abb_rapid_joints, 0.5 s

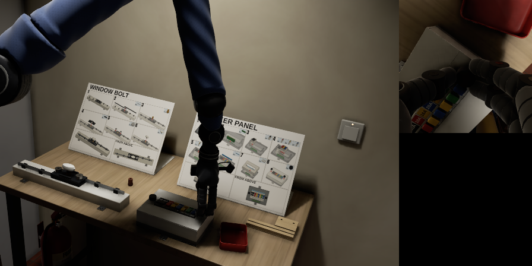R joints -15 135 -83 124 10 9 -86, 119 -797 93, 1 0 -100, -100 -5 -1, 14, tips 0 -22 176, 15 14 177, -15 15 177. Torso joints 758. Base. Camera -966 -582 829, 90 -15 -40, -12 -99 9
MoveAbsJ [-14.7,135.1,-82.6,123.9,10.0,9.4,-85.5], vmax, fine, tool0;
g_MoveTo 13.9;
Set_thumb [0.0,-22.0,176.2];
Set_index [15.2,13.5,177.0];
Set_middle [-15.2,15.4,177.2];
Set_torso [757.9];
Set_base [0.0,0.0,0.0];

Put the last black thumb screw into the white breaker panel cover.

MoveAbsJ [-14.6,135.0,-82.9,124.0,10.2,9.3,-85.7], vmax, fine, tool0;
g_MoveTo 0.0;
Set_thumb [0.0,-17.5,174.9];
Set_index [15.2,10.6,176.4];
Set_middle [-15.2,12.5,176.3];
